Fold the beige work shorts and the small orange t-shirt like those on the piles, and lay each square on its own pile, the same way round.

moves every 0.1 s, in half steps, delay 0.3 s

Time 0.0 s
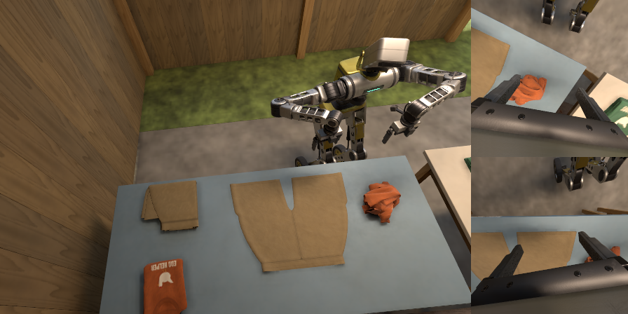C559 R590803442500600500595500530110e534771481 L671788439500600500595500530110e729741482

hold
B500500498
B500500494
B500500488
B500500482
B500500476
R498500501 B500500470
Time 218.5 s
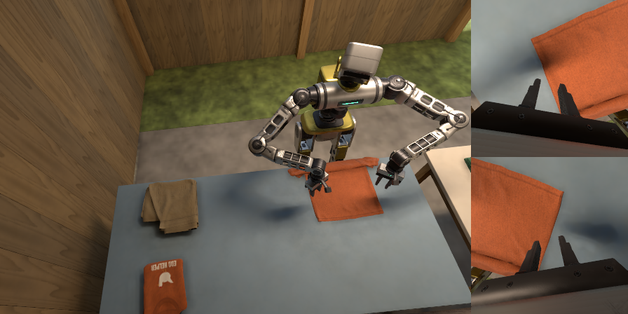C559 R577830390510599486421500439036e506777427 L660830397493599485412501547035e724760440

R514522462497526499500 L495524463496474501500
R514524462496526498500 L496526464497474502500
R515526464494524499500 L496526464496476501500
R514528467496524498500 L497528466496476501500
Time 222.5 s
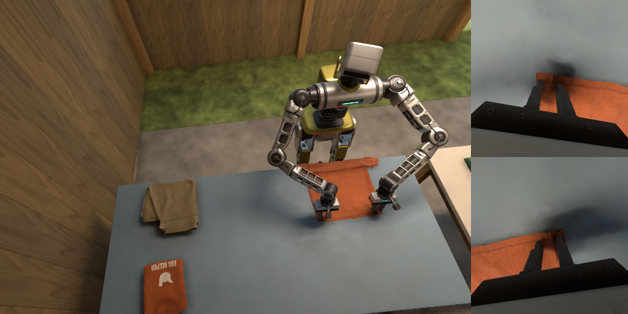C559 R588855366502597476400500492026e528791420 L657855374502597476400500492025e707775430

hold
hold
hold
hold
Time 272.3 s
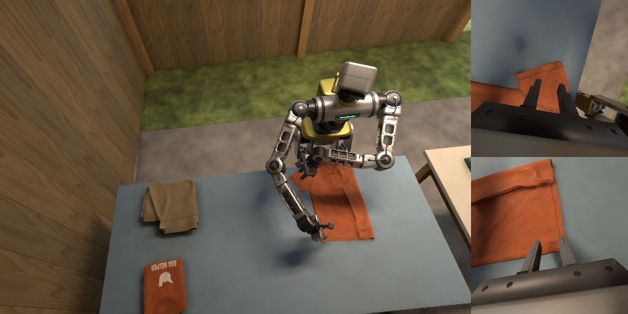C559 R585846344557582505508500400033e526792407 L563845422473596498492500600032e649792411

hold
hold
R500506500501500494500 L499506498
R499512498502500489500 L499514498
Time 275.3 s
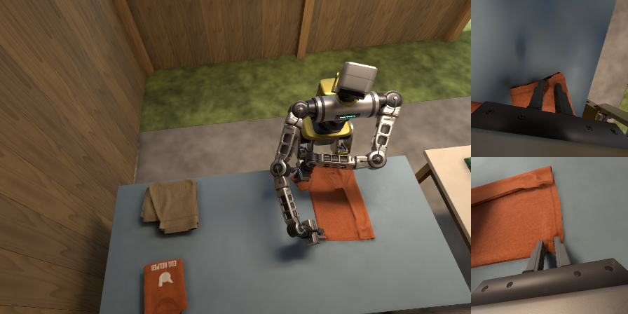C559 R584854343573568506509500400020e532799408 L558855420474596498492500600020e644796415

R498504501501500502490 L502504499502500499490
R498504501501500502490 L502506499502500499490
R500504500501500502495 L500506500500500500495
R500504500500500500495 L500504500500500500495
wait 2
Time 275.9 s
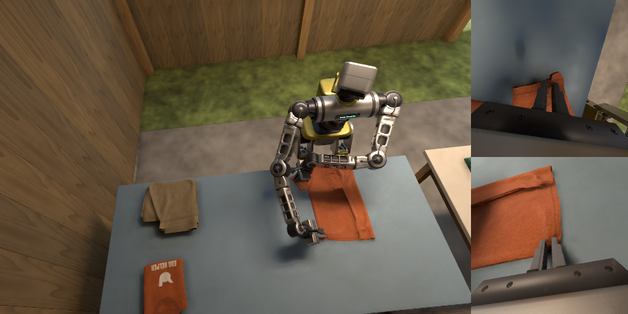C559 R584854343573568507509500400006e532799408 L558855420474597498492500600010e644796415

L502506499
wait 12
R500506500
hold
R500504500
hold
hold
hold
hold
hold
hold
hold
hold
hold
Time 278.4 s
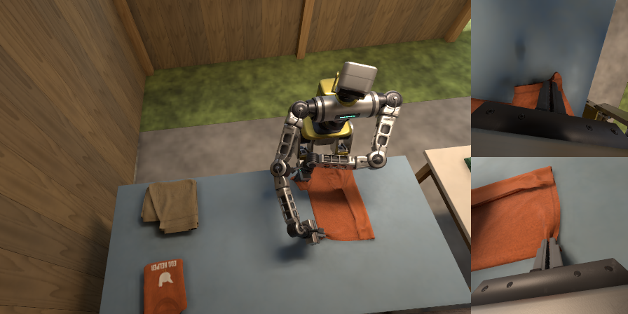C559 R584854343573568506509500400004e532799408 L558855420474596498492500600003e644796415

hold
hold
hold
hold
hold
hold
R500506500
hold
R500504500
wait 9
R500506500
hold
R500504500
hold
hold
hold
hold
R500500500498500508500 L503496501499500503500
R502496499497500514500 L506484501499500506500
R504492499495502515500 L506472501499500510500
R504488499492502517500 L508468502498500511500
R504486499492500520500 L511464502497500514500
R507486500493500522500 L514462500498500516500
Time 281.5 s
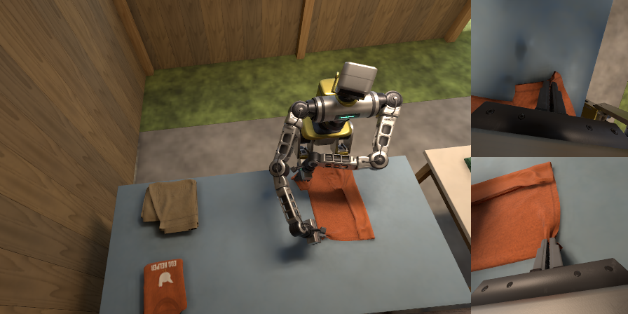C559 R585853343569572506509500400004e530798408 L559853421471596498492500600003e646795414

R510486501494502523500 L520462501498500516500
R510484501492502524500 L524460503499500517500
R510486501490502525500 L528460503499500520500
R513488501492502527500 L533462502499500520500
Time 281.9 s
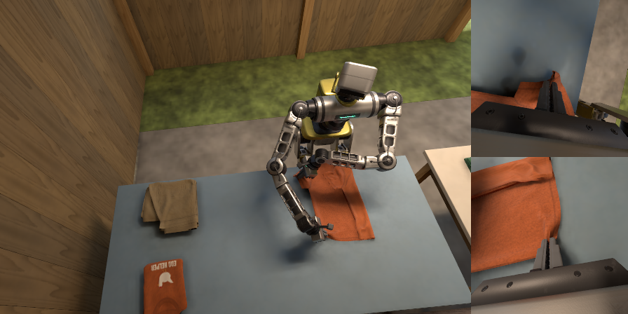C559 R586851343557582501508495400004e527795408 L562845421461592496492501600003e654794411

R517488501491502530500 L538466504499500520500
R517488501491502530500 L541468504499500520500
R518490502491504530500 L544472505497500521500
R518494502489504531500 L548476507498500523500
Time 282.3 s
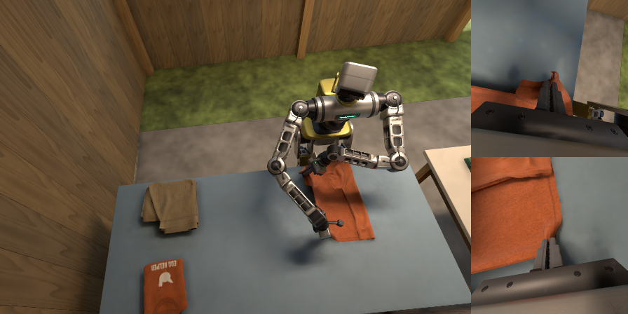C559 R589848343538592495508491401004e527790406 L569836421447585495492500600003e666794410

R521496503489504531500 L552482506498500523500
R522496500489506531500 L553486504498500523500
R520498501490506533500 L551492505498500523500
R520500501490506533500 L552498506498500523500
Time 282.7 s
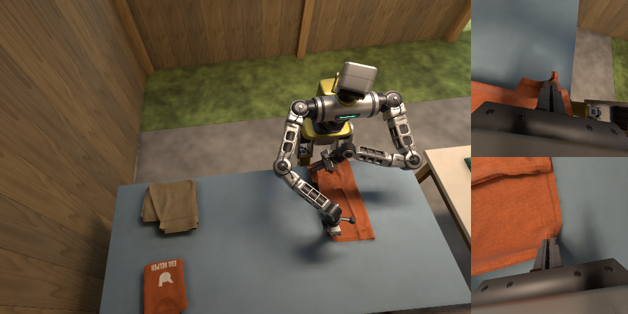C559 R593846343515598487508485401004e533785402 L579830422434575494491500600003e684796413

R520504501489506531500 L552504506498502523500
R518506502489506531500 L551508505498502523500
R516506502491506530500 L548514504500500522500e569488558
R516506502490508528500 L545518506499500520500
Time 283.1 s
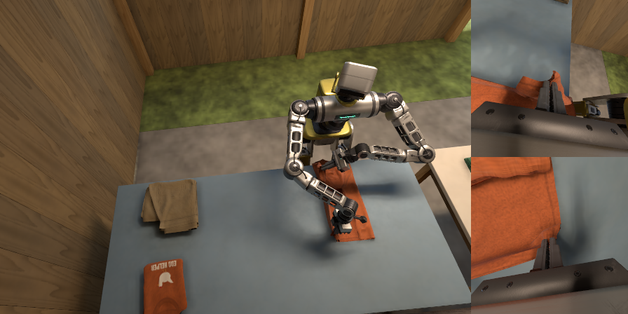C559 R598845344490597479508480402004e544782398 L591828423422562493491500600003e703800423

R516510502490508528500 L541520504497500521500
R513510501492508527500 L538522504499500520500
R510510501490508525500 L534524504499502520500
R510510501492506524500 L528524503498500518500
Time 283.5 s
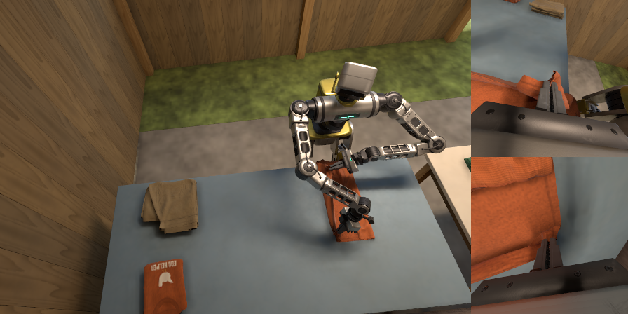C559 R601847344467591473508474404004e558781397 L601832424413548492492500600003e719798436

R510512501493506522500 L523526499498498516500
R508510502493506522500 L522526500498500516500
R504510499493506519500 L519524500500502514500
R506506498494506516500 L516522502499500513500
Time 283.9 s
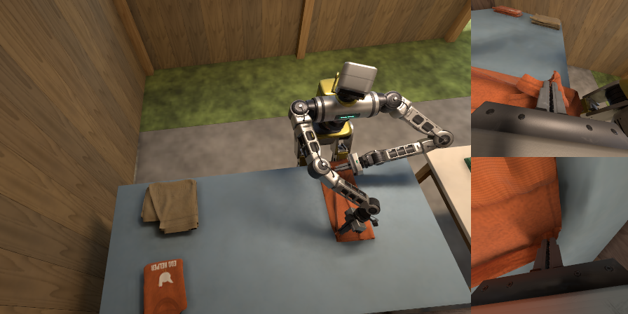C559 R603849344451582471508471405004e574783400 L608836425407536492492500600003e726791440

R510500493490504511500e560526537 L511520502499500510500
R504504499493502512500e552530542 L509518503501500509500
R493510507499502510500 L504510502
L501504502
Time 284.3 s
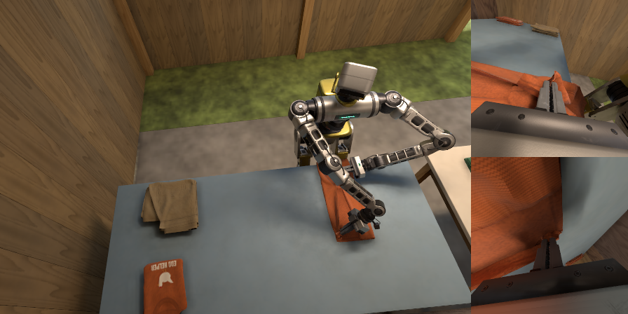C559 R605850344437572469508466406004e588787406 L613842425403525491491501600003e723785434

hold
hold
L500500500498500501500
hold
hold
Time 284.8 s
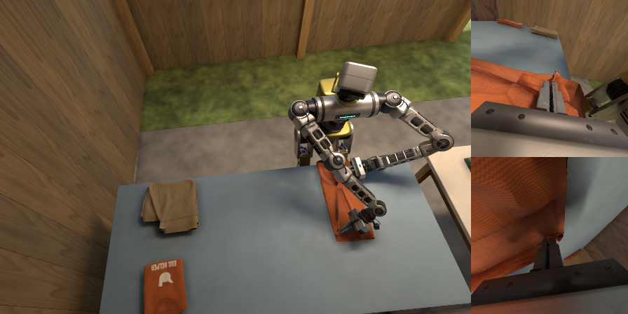C559 R605852345433568469508466406004e595791412 L614844425403522492491500600003e722786433

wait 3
R506496498502500496522 L507498500501500497523
R512494500502498492500 L516496502501500494500
R516490502501496490500 L521492503501500494500
R514488503502498489500 L523490502502500492500e516476513
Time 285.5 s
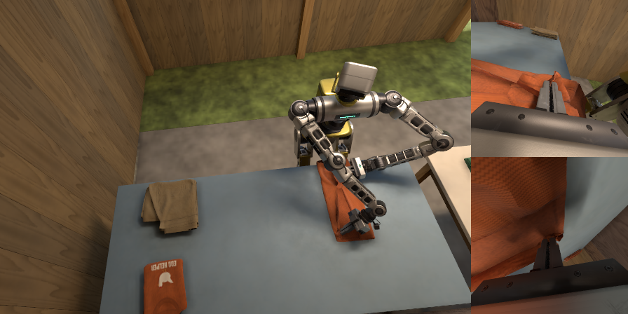C559 R605852345433568469508466406004e595791412 L614844425403521491491500600003e722786433

R514484503501498487500 L524488501502502492500e521472517
R509482503503496486500 L524486501501502490500
R505482504508494480500e444482470 L522484500500500486500
R505480504514492474500 L522482500502500482500
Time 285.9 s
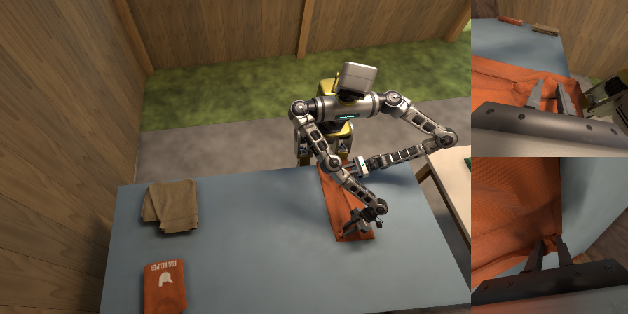C559 R608849345439573469507466406026e590790408 L618843426404526491491500600026e725782435

R505476504516492473500 L521480498502500482500
R505474504515494476500 L518478498502500482500
R502474503515494476500 L516476499502500482500
R501472502513494477500 L512476500503502483500e502452503
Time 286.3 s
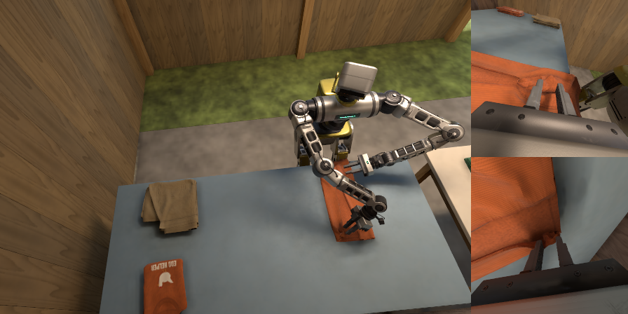C559 R610845346452583471507470405026e578787402 L623839426407536492492500600026e729773439

R501476502511494481500 L507480500506500487500e501466504
R501480502509496485500 L508482497508496490500e504476509
L505488497506496494500
R500496500
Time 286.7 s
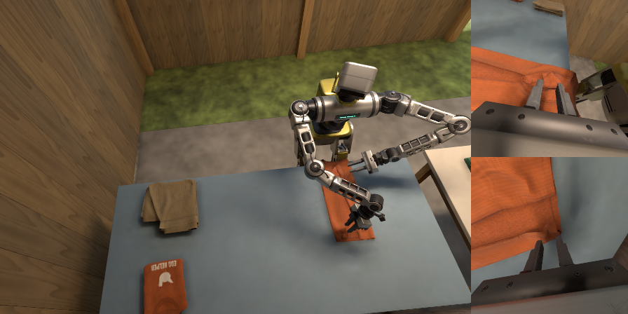C559 R611839346470593478507480402026e567784399 L627834425413549493492499600026e730762439

hold
R500500500
hold
hold
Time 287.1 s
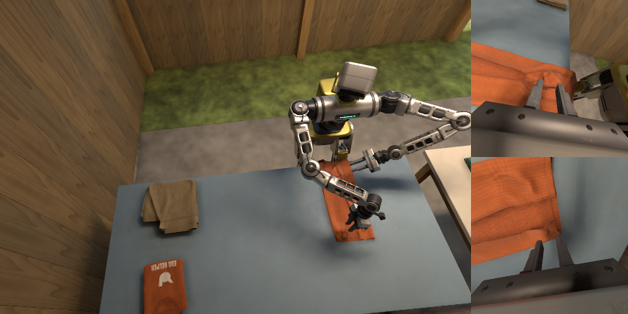C559 R611836346477596481508483402026e564783398 L628831425416553493490496599026e730759441

R498502501
hold
R498500501
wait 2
R497502499503500498500 L489502498493504490506
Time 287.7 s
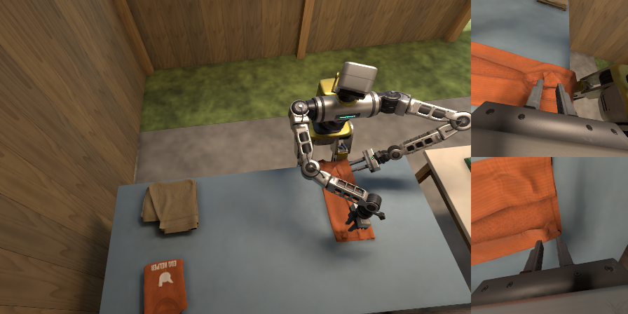C559 R610836347477596481508483402026e564783398 L628831425416553493490496599026e730759441

R496502501504498495500 L477504494493506478500
R493504500506498494500 L470506491497502473500
R493504500506500494500 L471508493500500474500e445472443
R496504501504500495500 L474506493501500473500e442472447
R496504501504498495500 L473506492501500473500
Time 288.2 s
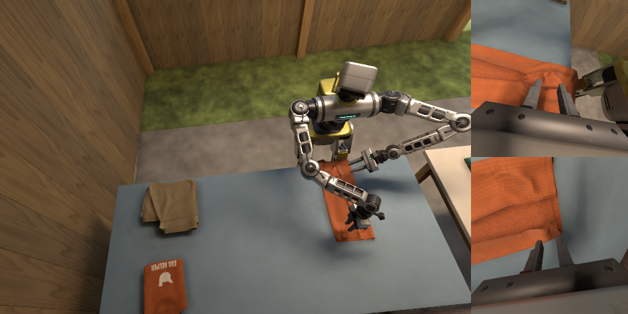C559 R610837347479596483508484402026e563784398 L625832424420559494492500600032e726756435

R493506500506498494500 L471508493501500473500e427466450
R493506500506500494500 L473508492501500473500e421468456
R494508499506500494500 L473508492500500471500e417466461
R494508499506498494500 L473508492500500471500e410466468
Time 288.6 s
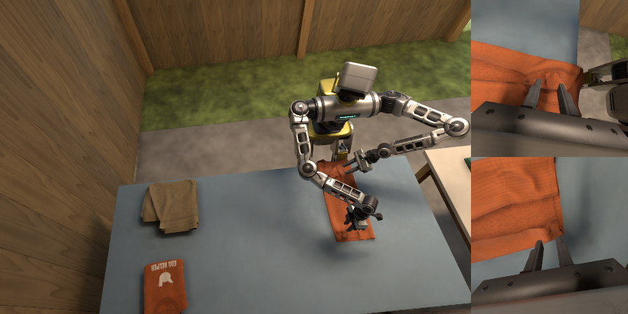C559 R609837347483598486508487401026e561784398 L619833422434575494492502600032e712749423

R494510499506498494500 L471510493500500471500e401460477
R496510501506500494500 L473510492500500471500e395456485
R494510502506500494500 L470512491501500473500
R493512500504500492500 L466516491502500477500
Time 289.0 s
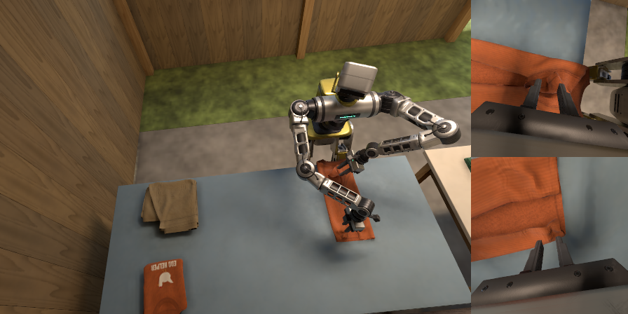C559 R607839347488599490508491401026e559785398 L613835421452587494493503600032e694741414

R493518497504500492500 L463522491502500477500
R493520497506500494500 L466524489502498477500
R493520500507500493500 L470526491502498477500
R496520501507500493500 L477526494501500480500
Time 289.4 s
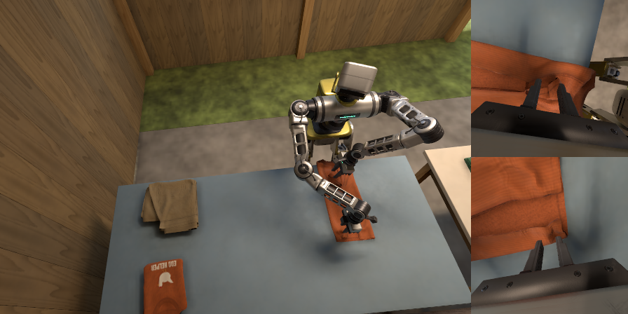C559 R606842347493600494508495400026e557787399 L605838419471595495494504600032e671734412

L488516496501500487500e472522494
Le495512496
R501500502
hold
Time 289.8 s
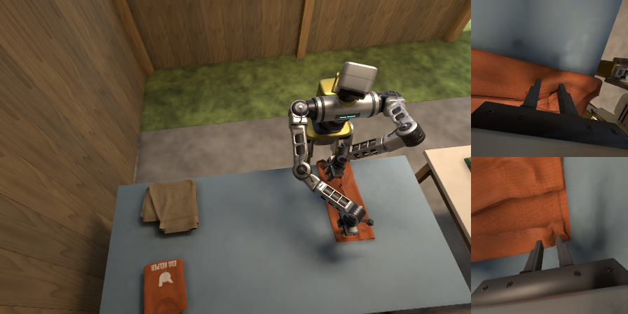C559 R605846347498600499508499400026e556789399 L599843417486599496494503600032e656738411

R499502498499500498500 L500502500
R499510498 L500512500504498495500e502524492
R500520500501500497500 L502524499507496488500e502546484
R503524501 L503528498506496487500e500546486
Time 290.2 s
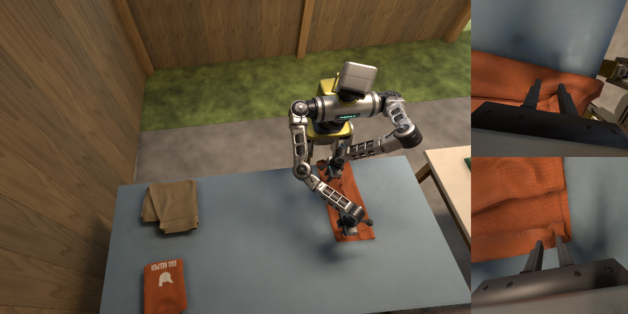C559 R605846347499600500508500400026e556789399 L599844417490599496494503600032e655740411

R507522500 L504524499503498491500e495534492
R510516501 L510516501501500494500e501522494
R512510500 L517508501499500496500e511514495
R513506498 L530504502
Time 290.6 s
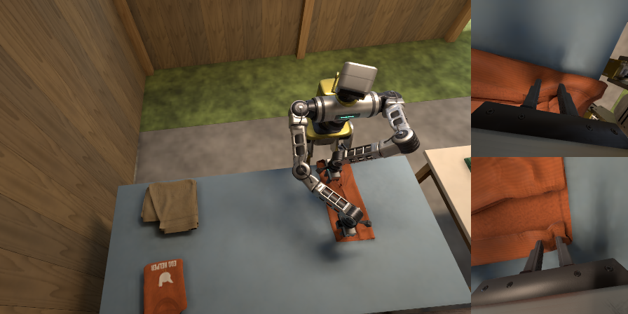C559 R605849346500600500508500400026e556791400 L599848417495600499492501600032e655747408

R515504497 L541502504
R517504496 L545500504
R518502498 L544498505
R518502498 L542498506
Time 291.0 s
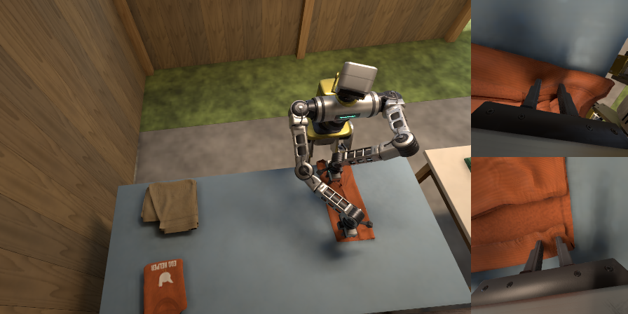C559 R607853346501600500508500400026e559792400 L602851417500600500491500600032e658750407

R519502497 L541498504
R518502495 L539496505
R519500497 L538494506
R521500498 L540496507499500503500
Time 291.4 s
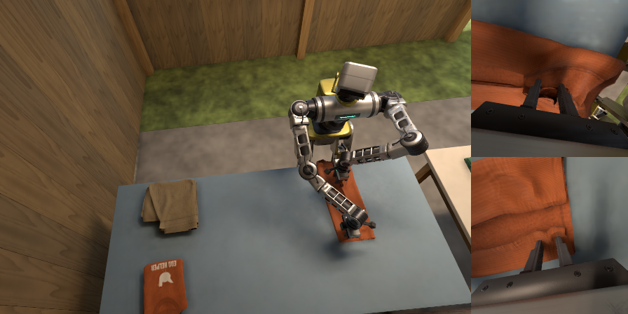C559 R611853346501600500508500400026e564791400 L613851418500600500491500600032e665748407

R519500497 L540498507501500504500
R518500498 L538496506501500504500e550500508
R515498497 L535496506499500506500e560512508
R509496499497500499500 L530494506500496507500e569520510
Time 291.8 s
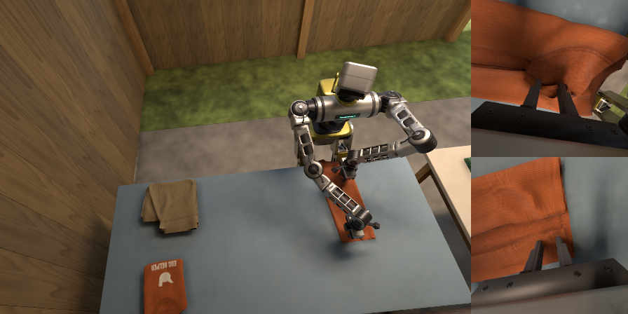C559 R615854345501600500508500400026e570790401 L621850419499600499491501600032e673745408

R506492501496498501500 L528490506500492507500e569524514
R499486503493500500500 L523486506498490508500e570522519
R497478507492500498500 L520482506498488508500e565518522
R493472512494500499500 L519476504498488508500e555506526
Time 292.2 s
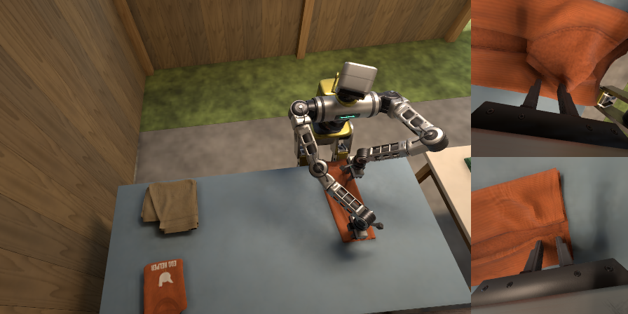C559 R619853345501600499508499400026e574788401 L629849420494600499490500600032e686747410

R493466514494500499500 L517472503498488508500
R493462514493500500500 L514468503497488507500
R490464514493500500500 L511470502499490506500
R494478509 L506482501501494504500
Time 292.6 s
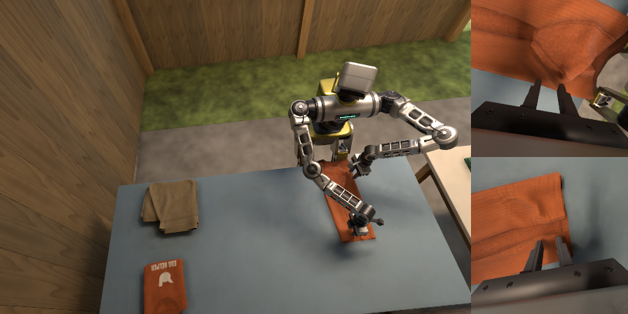C559 R618849346501600494509494401026e566789400 L634845422487599497482500598032e701751415

R497492502
hold
hold
B499500500
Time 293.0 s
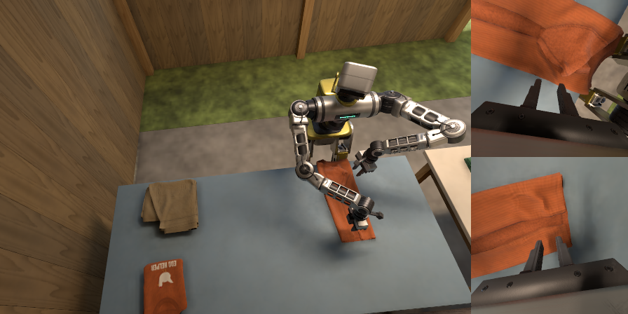C559 R616842349501599489509489401026e559788399 L637839422483598495475500597032e708748419

B493500500
B481500500
B468500501
L501498504 B456500501
